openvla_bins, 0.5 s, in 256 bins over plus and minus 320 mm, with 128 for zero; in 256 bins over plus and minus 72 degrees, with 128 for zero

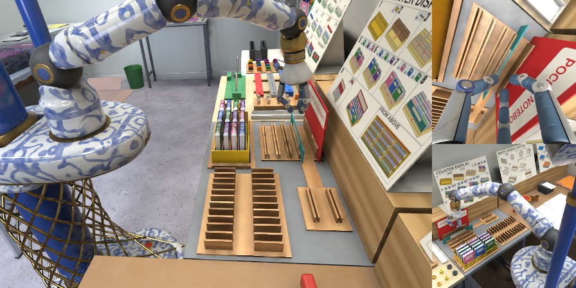R 256 -116 847, 21 82 53, 97 -13 -19, 22, tips 0 -19 147, 17 10 147, -16 10 146. Base. Camera 507, -6 -83 -55

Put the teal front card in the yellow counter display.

132 146 141 128 128 128 40 128 128 128 128 128 128 128 128 128 128 128 128
